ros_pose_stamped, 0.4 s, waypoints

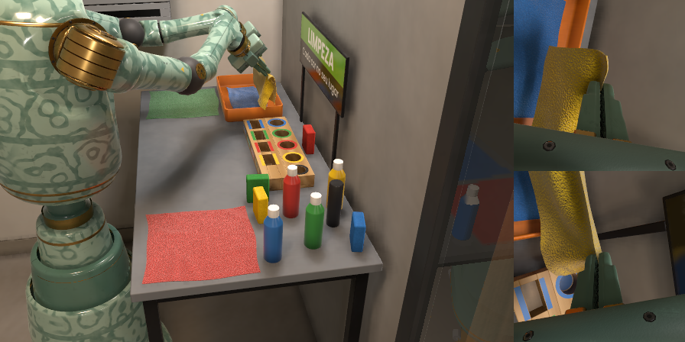R 683 66 197, 70 -1 -72, 68 -32 66, 2. L 757 217 195, 71 14 -69, 69 -32 65, 2. Base. Camera -211 -1175 763, 49 70 -52, 82 -57 0
right_pose: {position: {x: 0.6831, y: 0.0663, z: 0.1967}, orientation: {x: 0.753, y: 0.541, z: 0.302, w: 0.223}}
right_gripper: {position: 0.0021}
left_pose: {position: {x: 0.7570, y: 0.2168, z: 0.1949}, orientation: {x: 0.732, y: 0.557, z: 0.352, w: 0.175}}
left_gripper: {position: 0.0022}
base: {forward: 0.0000, left: 0.0000, turn_left: 0.000}

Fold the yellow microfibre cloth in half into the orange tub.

right_pose: {position: {x: 0.6826, y: 0.0657, z: 0.1960}, orientation: {x: 0.753, y: 0.541, z: 0.300, w: 0.223}}
right_gripper: {position: 0.0014}
left_pose: {position: {x: 0.7572, y: 0.2178, z: 0.1941}, orientation: {x: 0.731, y: 0.559, z: 0.352, w: 0.174}}
left_gripper: {position: 0.0015}
base: {forward: 0.0001, left: 0.0001, turn_left: 0.000}
